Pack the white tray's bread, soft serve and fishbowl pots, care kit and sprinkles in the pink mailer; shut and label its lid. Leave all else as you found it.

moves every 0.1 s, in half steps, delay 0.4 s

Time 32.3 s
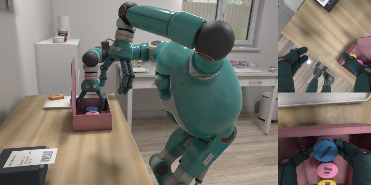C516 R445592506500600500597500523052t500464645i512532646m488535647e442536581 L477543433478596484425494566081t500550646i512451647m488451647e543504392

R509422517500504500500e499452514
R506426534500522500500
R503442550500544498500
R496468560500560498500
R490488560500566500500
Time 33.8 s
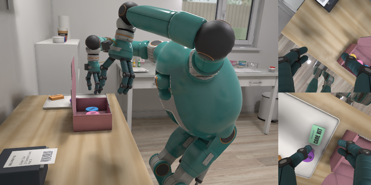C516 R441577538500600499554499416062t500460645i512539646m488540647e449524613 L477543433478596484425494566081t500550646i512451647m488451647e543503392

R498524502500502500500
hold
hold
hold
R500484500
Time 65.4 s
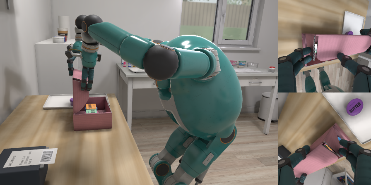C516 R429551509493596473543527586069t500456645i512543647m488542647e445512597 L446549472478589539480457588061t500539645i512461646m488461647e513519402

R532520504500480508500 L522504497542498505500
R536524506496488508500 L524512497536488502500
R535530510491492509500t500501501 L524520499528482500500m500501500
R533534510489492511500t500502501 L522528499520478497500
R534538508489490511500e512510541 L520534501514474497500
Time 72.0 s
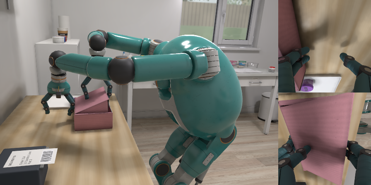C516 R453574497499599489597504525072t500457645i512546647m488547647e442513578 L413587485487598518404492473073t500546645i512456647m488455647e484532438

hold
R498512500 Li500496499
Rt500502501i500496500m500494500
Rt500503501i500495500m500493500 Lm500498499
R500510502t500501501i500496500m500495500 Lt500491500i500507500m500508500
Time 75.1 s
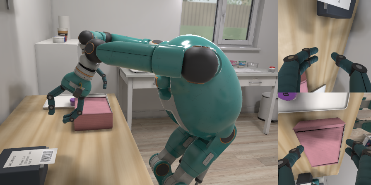C516 R442567516517594470596491525101t500440646i512558647m488559647e447516608 L440565415444583496420445477030t500524645i512477647m488477647e544517389

L526528435489498521500
L514540463491498517500
L507546486493498514500
L502536500497500510500
L500518502
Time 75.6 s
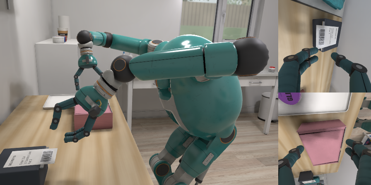C516 R442566517517594469596491525101t500440646i512558647m488559647e447516608 L450566388428568485434426483030t500524645i512477647m488477647e566511389

hold
hold
Rt500504500i500497500m500497500 L492512498498498500500t500496500i500504499m500504499
Rt500512500i500489500m500489500 L484522493t500497499
Rm500489500 L476520493t500497500
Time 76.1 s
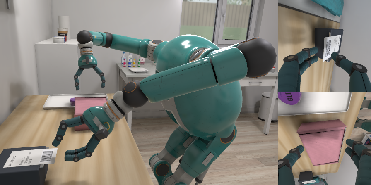C516 R442566517517594469596491525101t500440646i512558647m488559647e447516608 L452574386422560482442420486030t500524645i512477647m488477647e566512388

Ri500489500m500489500 L472512492t500498500
Rt500504500i500489500m500489500 L470506494t500495499i500504499m500504499e472512498
Rt500503500i500489500m500489500 L472502494t500499500i500501500m500501500
Rt500505500i500489500m500488500 L482500497t500497499i500503500m500503500
Rt500507500i500488500m500488500 L496502498500498498500t500502501i500499501m500499501
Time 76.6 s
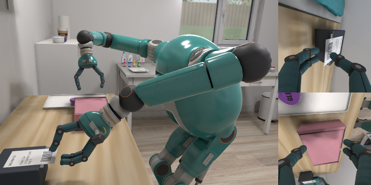C516 R442566516517594470596491525081t500451646i512549647m488549647e447516608 L448578384422560481442420486024t500521645i512480646m488480646e562517387

Rt500508500i500488500m500488500
Rt500510500i500487500m500488500 L500498500
Rt500511500i500488500m500488500
Rt500512499i500494499m500494499 Lt500495500i500505500m500505500
Rt500513499i500495499m500495499
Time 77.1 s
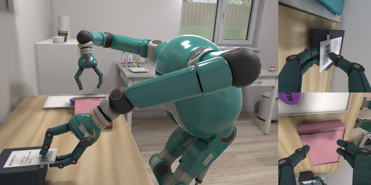C516 R442566516517594470596491525059t500457646i512533647m488533647e447517608 L443578383423561481441420486020t500519645i512482646m488482646e558518387

Rt500503499i500497499 Lt500495500i500505500m500505500
Rt500503499i500494499m500494499 Lt500495500i500505500m500505500
Rt500505500i500499500m500499500 Lt500495500i500505500m500505500
Rt500504501 Lt500495500i500505500m500505500
Rt500504501 Lt500499500i500506500m500506500
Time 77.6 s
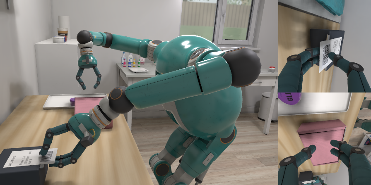C516 R442566517517594469596491525030t500474645i512521646m488521646e447517608 L443578383423561481441420486014t500516646i512485647m488485647e558518387

Rt500501499i500499500m500499500 Li500506500m500506500
Rt500502500i500501501m500500501 L502500500t500497499i500501499m500501499
Rt500501500 L508494502500502502500t500493497i500502498m500502498
Ri500501500 L512486505t500491496i500503497m500502497
L512476505t500492497i500504498m500504498
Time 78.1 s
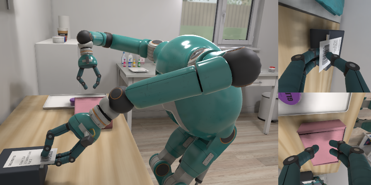C516 R442566517517594469596491525024t500478646i512519646m488519646e447517608 L443578383423560481441420486003t500512646i512492647m488492647e558518387

L512462503t500493497i500505498m500505498
L512446503i500505498
L512428507500502500500m500505498
L507412514500506498500
L504420540498518496500
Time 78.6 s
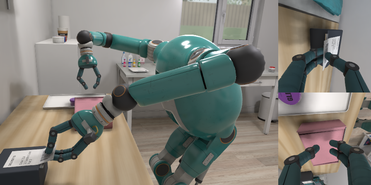C516 R442566517517594470596491525023t500479646i512519646m488519647e447517608 L445574384422560481442420486000t500508644i512494646m488494646e562515388

L503450578496536496500
L502478604496548494500
L501494614496550494500
L501500616497552492500
L499502616497552492500
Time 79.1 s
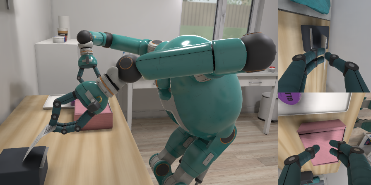C516 R442566517517594469596491525023t500479646i512519646m488519647e447517608 L448555391422561488439421493000t500508644i512494646m488494645e567508389

L499500616496552494500
L499500614496552494500e448510499
L501500614497552492500e438514500
L499500614496552494500e428522504
L499502614497552492500
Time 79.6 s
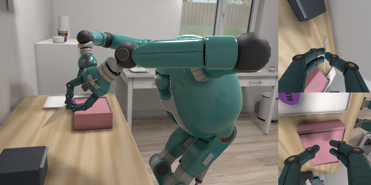C516 R442566517517594470596491525023t500479646i512519646m488519647e447517608 L448554423429567522438426526000t500508644i512494646m488494645e559511388

L499500614497550492500
L499500616496550494500
L499500616496552494500
L497504608496548494500e399518544
L498512592496540494500e415512545
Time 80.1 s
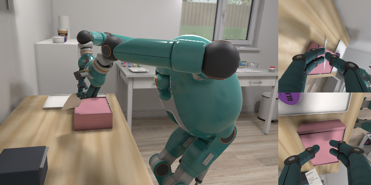C516 R442566516517594470596491525023t500479646i512519646m488519647e447517608 L448554455452572549454431556000t500508644i512494646m488494645e538517390

L500524566498528496500
L500542534500514498500
R502504492 L500554506500504500500
R505508478 L503548490
R508512466498500500500 L505542480
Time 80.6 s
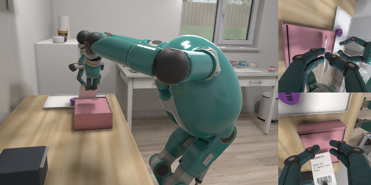C516 R442566517517594469596491525023t500479646i512519646m488519647e447516608 L448556484481577561478436573000t500508644i512494646m488494645e515522401

R510514463498498500500 L505540476
R512514463 L505538480
R510512465 L503534488
R508508474 L502524492
R503504488
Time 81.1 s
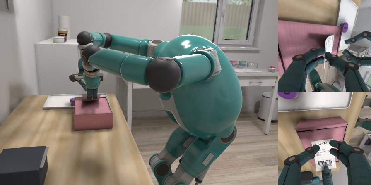C516 R443568511517593469596491525023t500479646i512519646m488519647e445518603 L449568484483577562481436574000t500508644i512494646m488494645e516529399

hold
hold
R500510496t500498500i500503500m500503500
R499522490500498500500
R499530490t500498500
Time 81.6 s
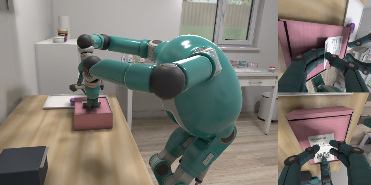C516 R445571505517593469596491526023t500479646i512519646m488519647e444519598 L449575481483577562480436574000t500508644i512494646m488494646e518531398

R500530492 L500500500
R500526496
R500522498
R500518500
R502514500t500497501
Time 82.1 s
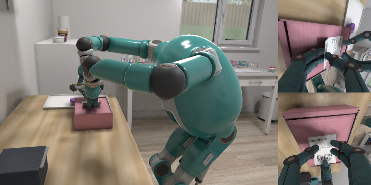C516 R445575503518593469596491527027t500477646i512522646m488522647e443522596 L449575481483577562480436574000t500508644i512494646m488494646e518531398

R504502498
R504488492t500496502
R510486473t500496502
R513492457t500499500
R510512465t500501500e494500464
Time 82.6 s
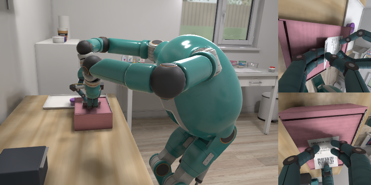C516 R445577503517593468596492526026t500479644i512522646m488522647e443523595 L450575481483577562480436574000t500508644i512494646m488494646e518531398

R503522480
R500518492t500501500
R502518498
hold
Rt500496501
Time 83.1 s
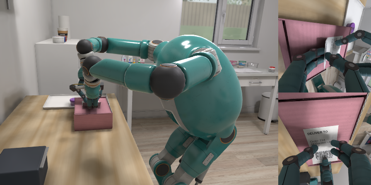C516 R447577495517593469596491526028t500477645i512522646m488522647e442522588 L450575481483577562480436574000t500508644i512494645m488494646e518531398

Rt500496502
Rt500495502
Ri500499501 Lt500496499m500504499
R504518500t500495503 Lt500499500i500501500m500501500
R504520500t500494503 L500498500t500501500i500499500m500499500
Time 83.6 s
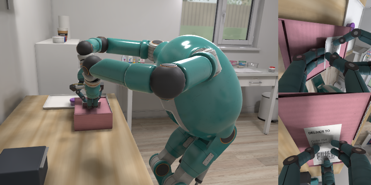C516 R447577495516593468596492526026t500479644i512522646m488522647e442522588 L450575481483577562480436574000t500508644i512494645m488494646e518531398

R504522500 L498496500t500502500i500498500m500497500
Rt500493503 L498496498500498498500t500503500i500497500m500496500
L500492496503488490500t500505500i500496500m500495500
Rt500493503 L500490492505478482500t500508500i500490500m500490500
L501486490505472478500i500489500m500490499e506478496
Rt500492503 L503480486505474478500t500505500i500493500m500492498
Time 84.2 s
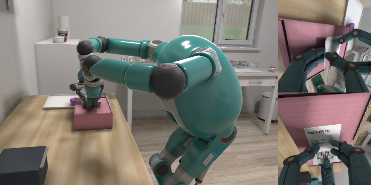C516 R447577495516593468596493526026t500479645i512522647m488522647e442522588 L450574482483577562480436574000t500509645i512492646m488492646e517531399

Rt500491503i500501500 L503476484503484486500t500503501i500498501
L505478478
Rt500490503 L506480472500498498500m500502499
L506488470m500503501
Rt500489503 L501494478
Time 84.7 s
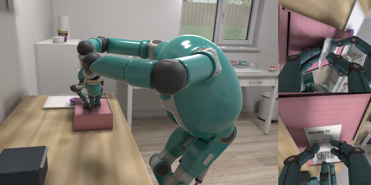C516 R447577493516593467596493527025t500480645i512522647m488522647e442522588 L450571480483577562456438565021t500518645i512481646m488478648e519527398

hold
hold
Rt500488503
hold
hold
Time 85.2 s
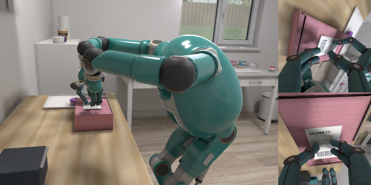C516 R447577494516593467596493527026t500479645i512522647m488522647e442522588 L452567474483577562454438564021t500519646i512482647m488481647e523525396

Rt500487503
L496502500
hold
L496502500
hold
Rt500487502
R496520508t500484502i500502500m500502500 L502496494498502500500t500508500i500492500m500492500
R496512508 L511488481496506502500t500516500i500484500m500484500
R496502506t500484502i500503500 L524476461492512505500t500523500i500477500m500477500
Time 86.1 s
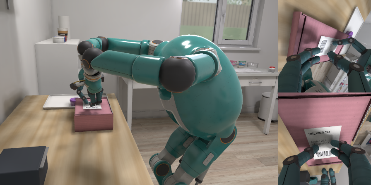C516 R448577494516593467596493527027t500478645i512522647m488522647e442522588 L451567474483577562454438564020t500519646i512482647m488482647e523525396

R496492500504502498500 L540464442487518509500i500481500
R506490474506500500500t500491502i500501500 L548456431485520511500t500511499i500488499
R518490437510500505500t500503500 L550454429485520511500
R520502429510500505500t500510499 L546460437487518509500m500498500
R513520455506500502500t500511499 L533472454492514505500t500501500i500499500
R503524482502500502500t500508499 L520484475494508502500
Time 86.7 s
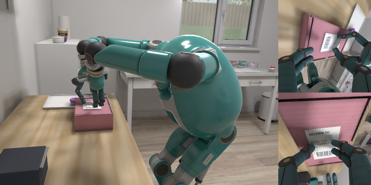C516 R447576494517594469596492526044t500463647i512524647m488524647e442521585 L458561464485581557465442573064t500541646i512460647m488460647e533520392

R500518496 L506494492
R504516498t500503500 L500500498500502500500
hold
R504506500502498496500 L498502498500500500500
R504488502
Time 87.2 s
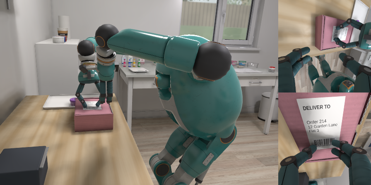C516 R450577482513596474596494526034t500473645i512525647m488524647e442521572 L468553452486585551478447582070t500544645i512457647m488458647e542515390

R505468514502500498500
R502452536504500500500
R502452564508498502500t500499500
R503454588512498505500 L500500502
R504458602514500507500
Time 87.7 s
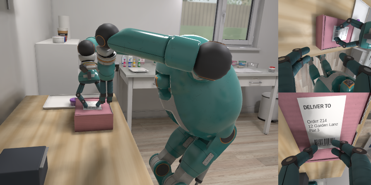C516 R451575482513596475596493526032t500475645i512525647m488524647e442519572 L468553451486585551478447582070t500544645i512457647m488458647e542515390

R505458607514500507500
R505458607514500507500e521460577
R503458606516500507500 Le502496500
R504458604516498507500
R504460598514498507500
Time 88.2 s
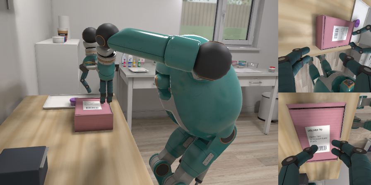C516 R451563503509598484596496526032t500475646i512525647m488524647e444510590 L468553451486585551478447582070t500544645i512457647m488458647e542515390

R503468584512500505500
R502476560510500503500
R502486536506500502500
R501494514
R500498502502500500500
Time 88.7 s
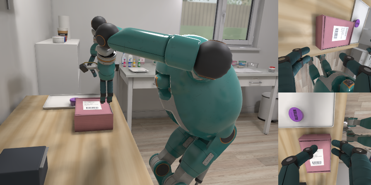C516 R452551532501600496596500527032t500475646i512525647m488524647e452502610 L468553452486585551478447582070t500544645i512457647m488458647e542515390

hold
hold
hold
hold
L502498500
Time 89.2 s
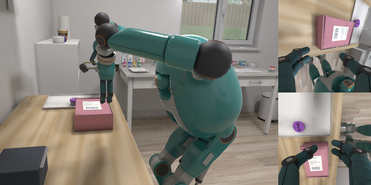C516 R452549538500600500596500527032t500475646i512525647m488524647e453501613 L468553451486585551478447582070t500544645i512457647m488458647e542515390

hold
hold
hold
hold
hold
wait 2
